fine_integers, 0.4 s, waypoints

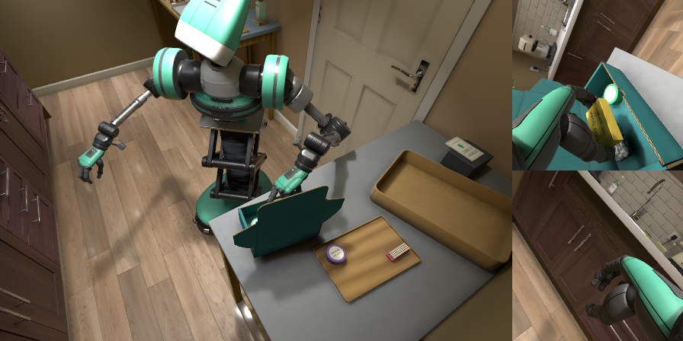R 360 -539 783, 27 -18 -95, 89 -34 31, 27, tips 15 26 125, 24 68 125, 6 68 125, -10 40 66, -22 39 59. L 464 298 941, 33 15 -93, -50 86 -4, 74, tips 14 -3 125, 24 -91 125, 6 -92 125, -10 -42 56, -22 -41 51. Base. Camera 968 302 1693, -64 -13 -76, -18 98 -2
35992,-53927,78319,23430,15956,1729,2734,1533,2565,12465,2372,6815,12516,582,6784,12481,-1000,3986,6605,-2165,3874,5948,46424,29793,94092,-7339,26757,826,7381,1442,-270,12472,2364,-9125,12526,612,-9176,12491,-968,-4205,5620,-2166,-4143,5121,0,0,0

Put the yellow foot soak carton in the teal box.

35991,-53922,78329,23426,15956,1730,2718,1530,2502,12452,2449,6763,12513,551,6788,12505,-1004,4000,6514,-2140,3867,5951,46140,29937,88786,-7450,26736,855,5935,1473,-1100,12515,2350,-8708,12551,584,-8798,12508,-977,-4225,5596,-2118,-4116,5183,3,-3,0
